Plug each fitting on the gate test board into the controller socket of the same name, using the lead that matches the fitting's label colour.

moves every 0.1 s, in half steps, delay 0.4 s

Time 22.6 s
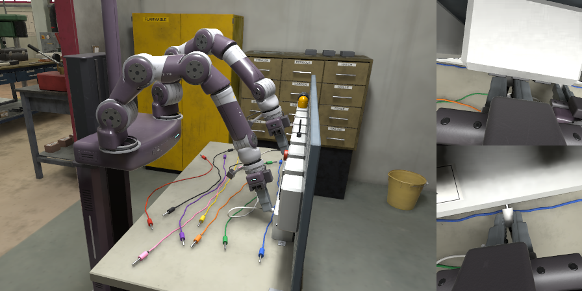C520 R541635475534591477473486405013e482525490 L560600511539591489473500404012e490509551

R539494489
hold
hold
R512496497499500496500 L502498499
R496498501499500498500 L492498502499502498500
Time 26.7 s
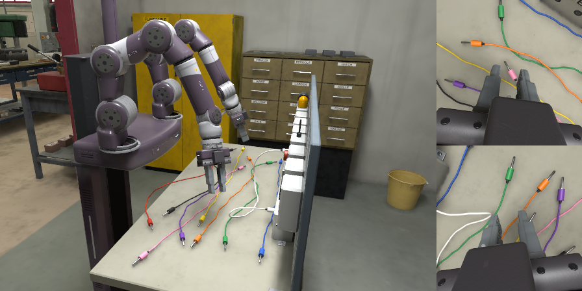C520 R499616468513592463410495457027e455504490 L529611577538592511512507401026e468502579

R525546462499526496500 L585546508486488495500
R520534474499526496500 L564534505486488494500
R512520484499524496500 L538518504488488495500
R504508493499514496500 L517506502
hold
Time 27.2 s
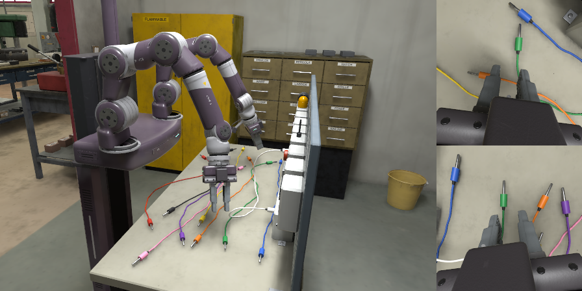C520 R502624454505592462402498481027e465513482 L547624590535592518523510403026e489515582

hold
L498498501499500498500
hold
hold
R499512498500502500500 L500512500
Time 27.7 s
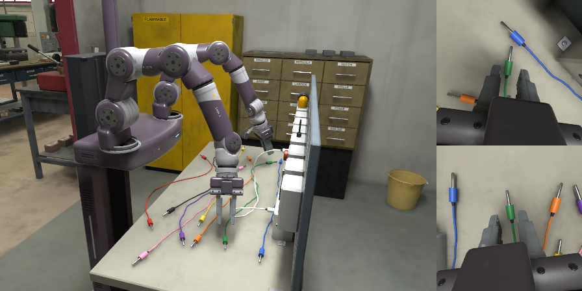C520 R506631448499592461400500501027e470519480 L559631591536592512532500405026e498520583

R499528496 L499528498500498500500
R499542496 L499542498502496499500
R497550497 L500548500
R498542499 L498542501
R498530501 L498530499
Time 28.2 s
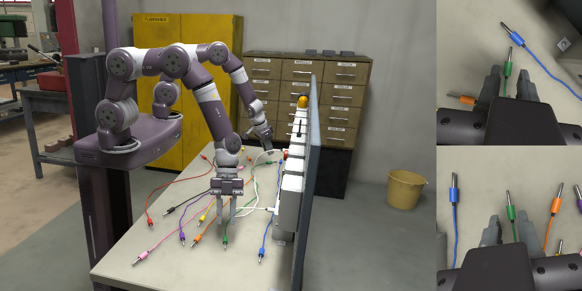C520 R506632448499592461400500501027e471520480 L559632591537592512532500405026e498521583

R498518501 L498518499
R498508501 L498508501
hold
hold
R498504499502502499473 L498502501500500500473
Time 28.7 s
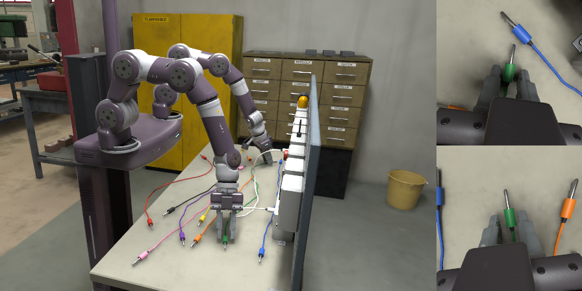C520 R506643447499592461400499502027e475529478 L559643591536592514534501406026e499533583

hold
hold
hold
R500502500
hold
